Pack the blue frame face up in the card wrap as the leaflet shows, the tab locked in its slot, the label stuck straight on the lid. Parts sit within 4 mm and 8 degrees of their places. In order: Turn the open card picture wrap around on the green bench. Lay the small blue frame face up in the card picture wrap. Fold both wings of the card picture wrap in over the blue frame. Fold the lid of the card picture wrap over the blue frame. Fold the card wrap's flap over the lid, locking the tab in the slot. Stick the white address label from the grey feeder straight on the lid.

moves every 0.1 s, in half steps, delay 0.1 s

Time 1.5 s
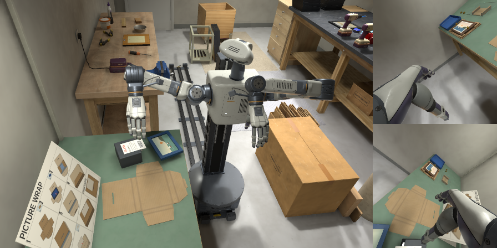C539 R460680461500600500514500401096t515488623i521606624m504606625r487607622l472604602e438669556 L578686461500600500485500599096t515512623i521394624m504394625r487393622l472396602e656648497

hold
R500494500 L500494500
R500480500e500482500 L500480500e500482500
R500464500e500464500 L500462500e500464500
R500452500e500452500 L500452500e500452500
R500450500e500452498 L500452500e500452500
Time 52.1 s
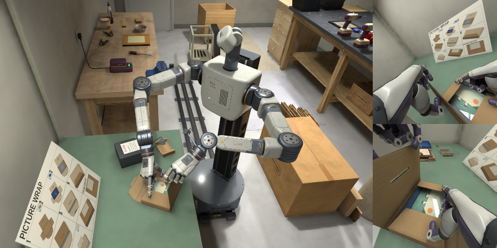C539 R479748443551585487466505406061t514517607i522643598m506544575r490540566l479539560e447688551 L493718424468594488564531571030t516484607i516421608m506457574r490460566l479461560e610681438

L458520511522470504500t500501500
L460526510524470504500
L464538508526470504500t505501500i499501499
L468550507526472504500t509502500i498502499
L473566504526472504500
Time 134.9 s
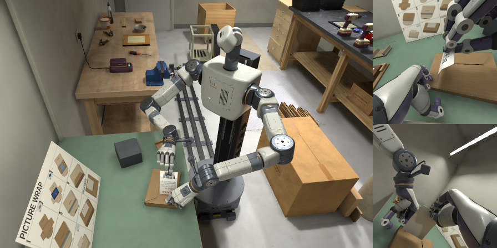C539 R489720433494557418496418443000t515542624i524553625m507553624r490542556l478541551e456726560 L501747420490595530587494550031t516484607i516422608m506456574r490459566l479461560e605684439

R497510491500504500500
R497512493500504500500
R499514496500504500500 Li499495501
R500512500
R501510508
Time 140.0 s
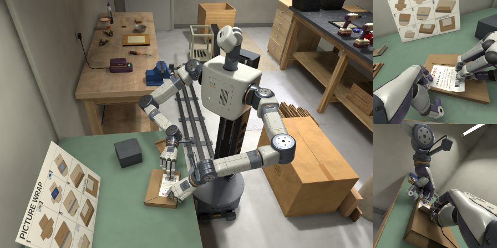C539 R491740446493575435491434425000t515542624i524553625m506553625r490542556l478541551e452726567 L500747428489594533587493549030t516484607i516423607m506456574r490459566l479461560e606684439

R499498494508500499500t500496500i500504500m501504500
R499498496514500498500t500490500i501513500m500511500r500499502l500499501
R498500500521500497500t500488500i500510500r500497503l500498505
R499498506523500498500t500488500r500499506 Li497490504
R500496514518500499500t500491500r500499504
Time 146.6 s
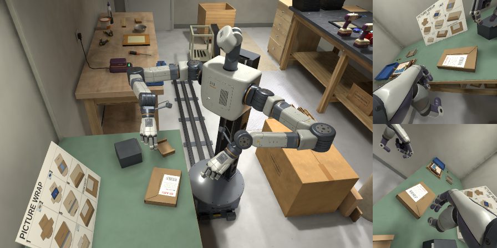C539 R469717472503598483514483402021t515529625i524564625m507565625r490540566l478539559e435687580 L536726438484599505578510562031t516484607i516421607m506456574r490459566l479461560e646676450

hold
R502500502
hold
hold
hold
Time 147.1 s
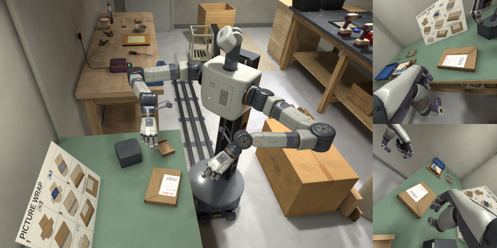C539 R470717472503598483514483402021t515529625i524564625m507565625r490540566l478539559e435687580 L536726438484599505578510562031t516484607i516421607m506456574r490459566l479461560e646676450

hold
hold
hold
hold
hold
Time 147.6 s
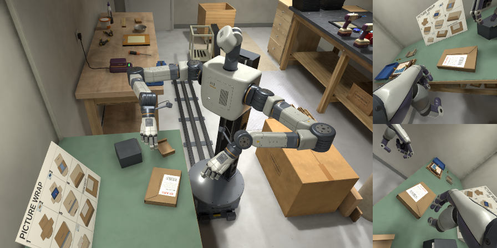C539 R469717472503598483513483402021t515529625i524564625m507565625r490540566l478539559e435687580 L536726438484599505578510562031t516484607i516421607m506456574r490459566l479461560e646676450

hold
hold
hold
hold
hold
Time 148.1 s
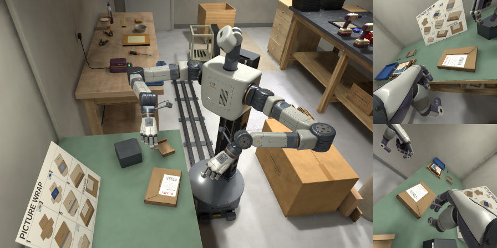C539 R469717472503598483513483402021t515529625i524564625m507565625r490540566l478539559e435687580 L536726438484599505578510562031t516484607i516421607m506456574r490459566l479461560e646676450

done
